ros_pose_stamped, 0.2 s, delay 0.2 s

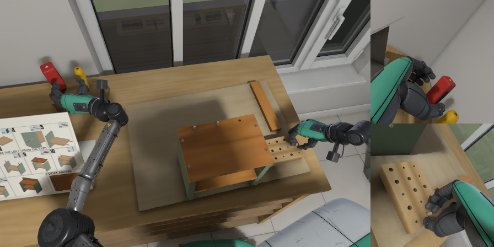R 466 -254 60, -1 0 -100, 71 70 0, 14, tips 15 32 124, 24 61 125, 6 61 125, -10 40 66, -21 39 59. L 645 522 227, 89 40 -21, 38 -92 -13, 52, tips 15 -13 124, 21 -80 125, 4 -81 125, -13 -81 121, -27 -82 109. Base. Camera 98 175 880, 50 -3 -87, -6 -100 1
right_pose: {position: {x: 0.4657, y: -0.2541, z: 0.0599}, orientation: {x: -0.386, y: -0.923, z: 0.001, w: 0.003}}
right_gripper: {position: 0.0143}
right_thumb: {thumb_x: 0.0153, thumb_y: 0.0319, thumb_z: 0.1242}
right_index: {index_x: 0.0239, index_y: 0.0610, index_z: 0.1254}
right_middle: {middle_x: 0.0060, middle_y: 0.0613, middle_z: 0.1254}
right_ring: {ring_x: -0.0096, ring_y: 0.0405, ring_z: 0.0656}
right_little: {little_x: -0.0212, little_y: 0.0394, little_z: 0.0592}
left_pose: {position: {x: 0.6450, y: 0.5216, z: 0.2274}, orientation: {x: -0.770, y: -0.109, z: -0.604, w: 0.172}}
left_gripper: {position: 0.0520}
left_thumb: {thumb_x: 0.0153, thumb_y: -0.0133, thumb_z: 0.1242}
left_index: {index_x: 0.0206, index_y: -0.0800, index_z: 0.1254}
left_middle: {middle_x: 0.0040, middle_y: -0.0806, middle_z: 0.1253}
left_ring: {ring_x: -0.0129, ring_y: -0.0808, ring_z: 0.1214}
left_little: {little_x: -0.0270, little_y: -0.0822, little_z: 0.1093}
base: {forward: 0.0000, left: 0.0000, turn_left: 0.000}

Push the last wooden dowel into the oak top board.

right_pose: {position: {x: 0.4658, y: -0.2542, z: 0.0601}, orientation: {x: -0.386, y: -0.923, z: 0.001, w: 0.003}}
right_gripper: {position: 0.0003}
right_thumb: {thumb_x: 0.0153, thumb_y: 0.0385, thumb_z: 0.1242}
right_index: {index_x: 0.0240, index_y: 0.0526, index_z: 0.1255}
right_middle: {middle_x: 0.0060, middle_y: 0.0529, middle_z: 0.1254}
right_ring: {ring_x: -0.0098, ring_y: 0.0402, ring_z: 0.0649}
right_little: {little_x: -0.0210, little_y: 0.0394, little_z: 0.0593}
left_pose: {position: {x: 0.6451, y: 0.5215, z: 0.2274}, orientation: {x: -0.770, y: -0.109, z: -0.604, w: 0.172}}
left_gripper: {position: 0.0521}
left_thumb: {thumb_x: 0.0152, thumb_y: -0.0134, thumb_z: 0.1242}
left_index: {index_x: 0.0207, index_y: -0.0798, index_z: 0.1254}
left_middle: {middle_x: 0.0038, middle_y: -0.0805, middle_z: 0.1250}
left_ring: {ring_x: -0.0129, ring_y: -0.0810, ring_z: 0.1214}
left_little: {little_x: -0.0270, little_y: -0.0820, little_z: 0.1093}
